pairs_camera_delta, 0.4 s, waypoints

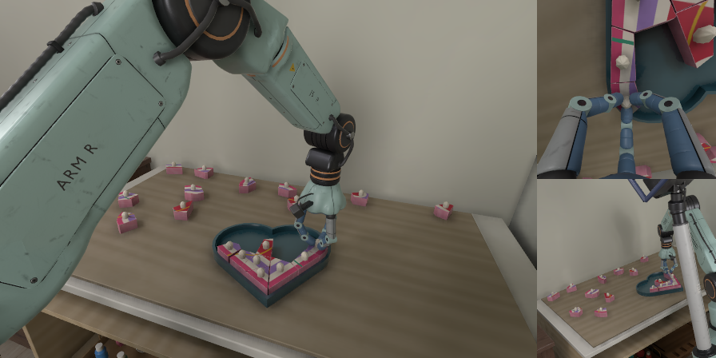R 111 138 676, -1 91 41, -30 -39 87, 11, tips 0 -13 144, 11 7 144, -12 7 144. Base. Camera 452, 2 -92 -40

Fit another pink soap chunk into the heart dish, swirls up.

position x=+0 y=-7 z=-4 grip=+35 thumb thumb_x=+0 thumb_y=-17 thumb_z=+2 index index_x=+16 index_y=+9 index_z=+2 middle middle_x=-16 middle_y=+8 middle_z=+2 | base forward=+0 left=+0 turn_left=+0.0
